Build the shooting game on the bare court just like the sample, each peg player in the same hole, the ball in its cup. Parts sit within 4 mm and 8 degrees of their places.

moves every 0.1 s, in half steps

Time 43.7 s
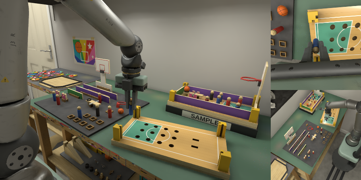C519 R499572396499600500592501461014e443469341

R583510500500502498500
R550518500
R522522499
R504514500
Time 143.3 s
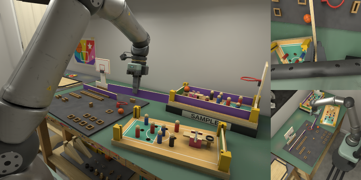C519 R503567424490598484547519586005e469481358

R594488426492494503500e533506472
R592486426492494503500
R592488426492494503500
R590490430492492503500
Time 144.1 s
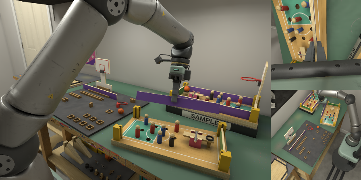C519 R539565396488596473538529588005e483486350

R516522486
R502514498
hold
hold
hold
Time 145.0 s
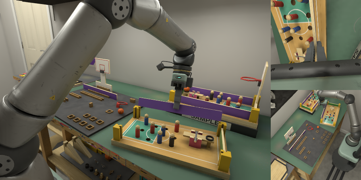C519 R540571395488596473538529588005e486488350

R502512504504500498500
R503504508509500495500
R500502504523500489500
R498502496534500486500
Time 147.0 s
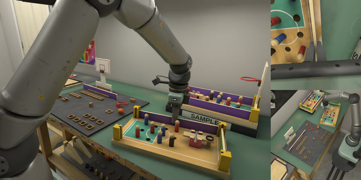C519 R539586395500600500540500592005e481483341

R500502500500498500521
hold
R500502500500500500500
hold
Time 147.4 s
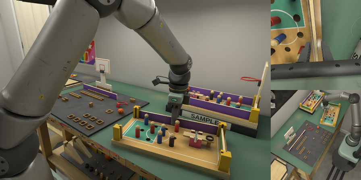C519 R539586395500600500540500592026e481483341

R500490500
R500472500
R487456508
R460448521
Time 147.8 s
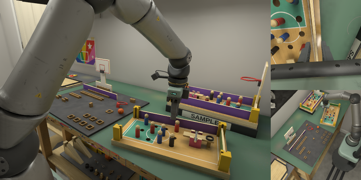C519 R537579396500600500540500592026e479481340

R432454535
R415472545500498500500
R404486552
R400490553
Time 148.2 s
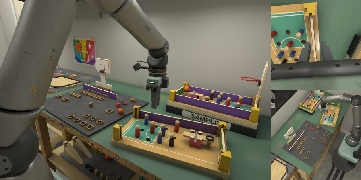C519 R518573406500600500539500592026e468476342

R398492553500498500500
R398496555
R400500553500498502500
R403508550
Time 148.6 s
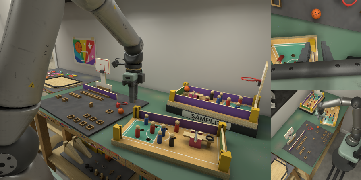C519 R498573416500600500538500593026e459474345

R419522544500498500500
R436538534
R460542521
R483536508
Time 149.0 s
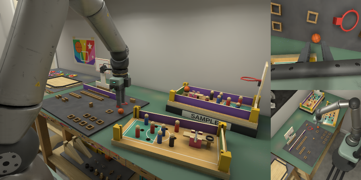C519 R484580424500600500537500593026e459475350

R496522502
R500508500
R500502500
hold
R500500500
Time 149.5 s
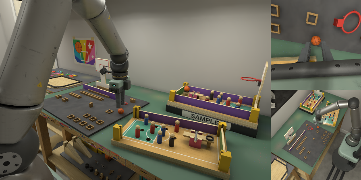C519 R483582424500600500537500593026e460475351

R500500500500500500518
hold
R500500500
hold
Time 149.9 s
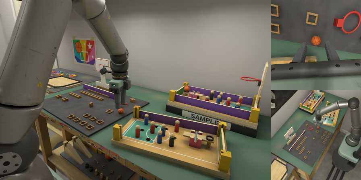C519 R483582424500600500537500593044e460475351

R500510500
R500530500
R500542502
R500540502
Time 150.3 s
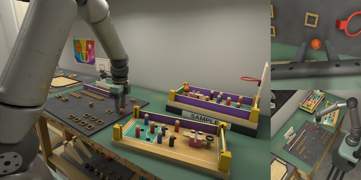C519 R483588424500600500537500593044e462477353

R502528500
hold
hold
hold
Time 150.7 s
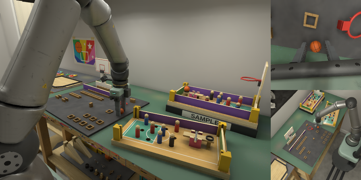C519 R484591424500600500537500593044e464478355

R498500500500500500480
hold
R500500500
hold
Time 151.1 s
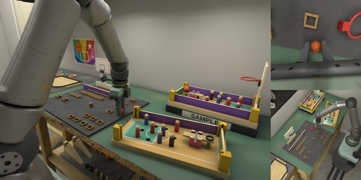C519 R483591424500600500537500593027e464478355

R500488500
R500468500
R509442493
R526420479
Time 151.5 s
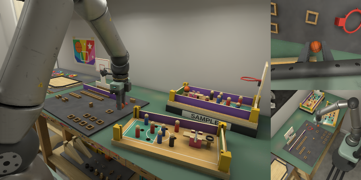C519 R485582423500600500537500593027e461476352

R550422462
R573446442
R590470430
R595488424498502500500
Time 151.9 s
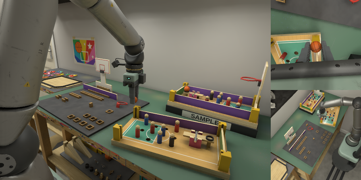C519 R502571410500600500537500593027e457472343

R599498421e525502473
R599500419500502500500
R599500419
R599500421
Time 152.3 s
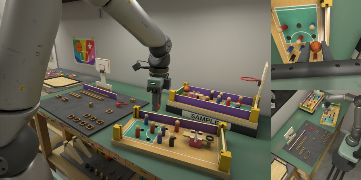C519 R523571392500600500538500592027e463473337

R601502421
R599500421500502500500
R597502423
R595504424500502498500
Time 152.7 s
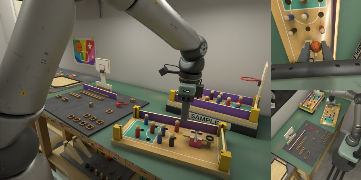C519 R543572377499600501539500592027e472477333

R586510429
R575518438
R557524457
R530526478
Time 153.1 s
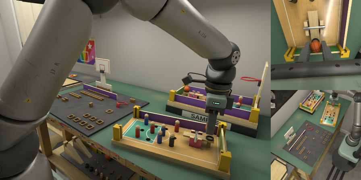C519 R560576363500600500540500592027e483483329

R509520493
R502510498
hold
hold
R500504502
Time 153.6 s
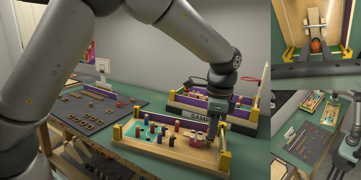C519 R560578363500600500539500592027e484484329

R498508502
R498510500
R500508500
R500508500
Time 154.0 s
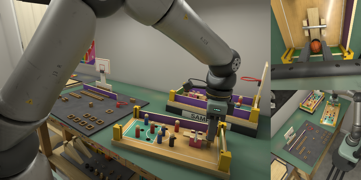C519 R560580363500600500540500592027e485484329

R500506500
hold
hold
hold
R500500500500500500517
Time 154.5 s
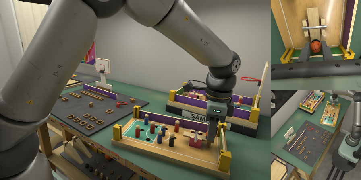C519 R560580363500600500539500592027e485484329

hold
hold
hold
R500490500
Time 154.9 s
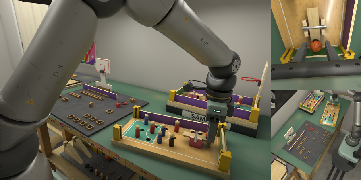C519 R560581363500600500539499592044e485484329

R500474500
R500466500
R500468500
R500478500
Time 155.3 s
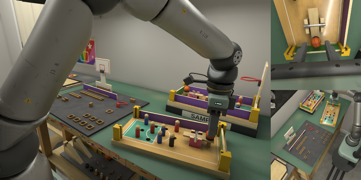C519 R560574363500600500539499592044e483483329

R500490500
hold
hold
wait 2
R502500498 B500502500
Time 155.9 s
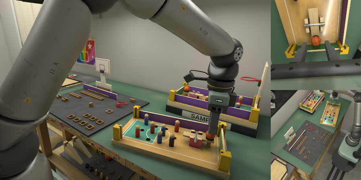C519 R560573363500600500539499592044e482482329

R505500495 B500503500
R507500495 B500504500
R509500495 B500505500
R509500493 B500506500
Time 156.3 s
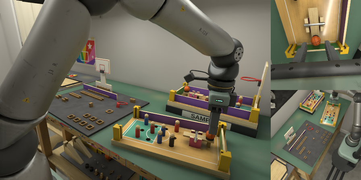C519 R560573363500600500539499592044e482483330

R511500491 B500507500
R513500490 B500508500
R515500490 B500510500
R517500488 B500511500
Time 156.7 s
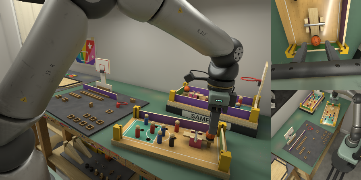C519 R560573363500600500539499592044e481484331

R517500488 B500511500
R518500486 B500511500
R520500485 B500513500
R520500483 B500514500
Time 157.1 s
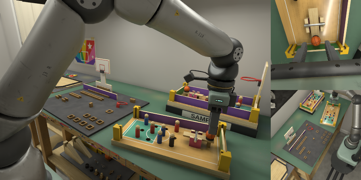C519 R560573363500600500539500592044e479486333

R522500483 B500514500
R524502483 B500514500
R524500483 B500515500
R524500483 B500516500
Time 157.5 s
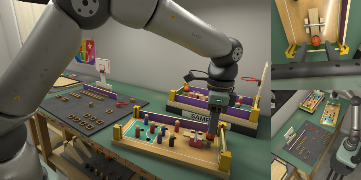C519 R560573363500600500540500592044e477489336

R526500481 B500516500
R526500481 B500517500
R526500481 B500517500
R526500481 B500517500
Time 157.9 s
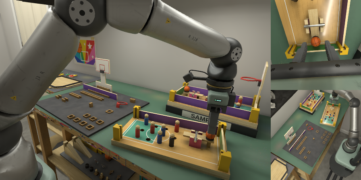C519 R560573364500600500539499592044e475492339

R528500480 B500517500
R526500481 B500517500
R526500481 B500516501
R526500479 B500516501
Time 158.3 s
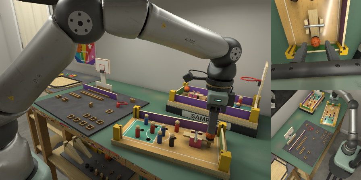C519 R560573364500600500539500592044e473496342

R526500481 B500516500
R526500483 B500516500
R526500483 B500516500
R524502483 B500516500
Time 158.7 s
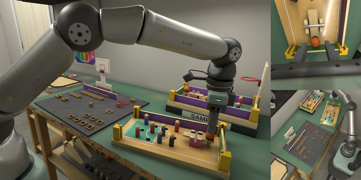C519 R560573364500600500539500592044e472500346

R522500483 B500515500
R522500485 B500514500
R520500485 B500513500
R518502486 B500512500
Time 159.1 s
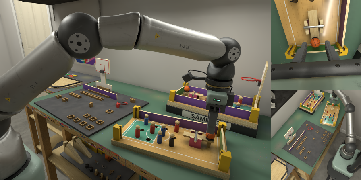C519 R559573364500600500539500592044e470505349

R518500486 B500512500
R519500488 B500511500
R515500490 B500510500
R515502490 B500509500
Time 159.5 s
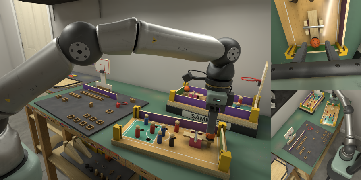C519 R559573364500600500539499592044e469509351

R513500490 B500508500
R511500491 B500507500
R509500493 B500506500
R507498495 B500505500
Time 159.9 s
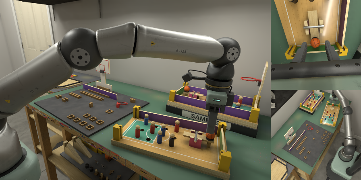C519 R559573364500600500539499592044e469512353

R505500495 B500504500
B500503500
R502502498
R502500500
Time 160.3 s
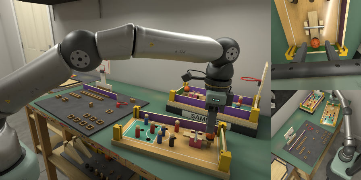C519 R559573364500600500539499592044e469513354

hold
hold
R491486509500506500484
R481472525500516500500
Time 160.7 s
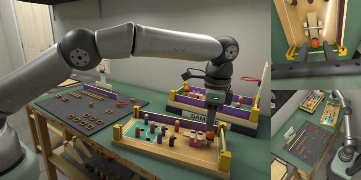C519 R558571366500600500543499590028e468512354

R460462551500534500500
R443464574500550500500
R430466587500558500500
R427472592500562500500
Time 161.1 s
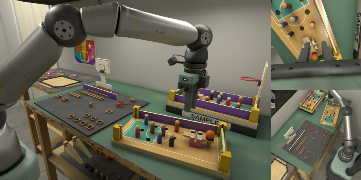C519 R547564380501600500569499572028e458499360

R425474594500564502500
R425476594500564502500
R425476594500566500500
R425476594500566500500
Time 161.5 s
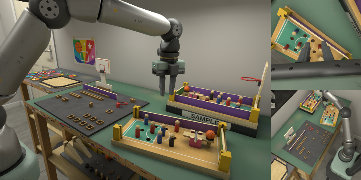C519 R528558403501600500597499525028e446488370

R425476596500564502500
R427476596500564502500
R425474594500564500500
R425476594500564500500
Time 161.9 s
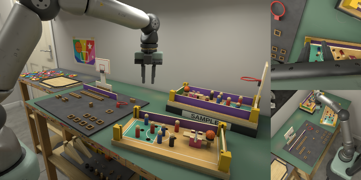C519 R514554421501600500599499483028e435482378

R427476594500566500500
R425478596500566502500
R425476594502564502500
R425476594502564500500
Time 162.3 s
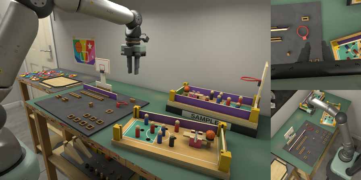C519 R495548444500600500575500434028e427480386

R425476594500566500500
R425476596500566500500
R427478596500564500500
R425476594500564502500
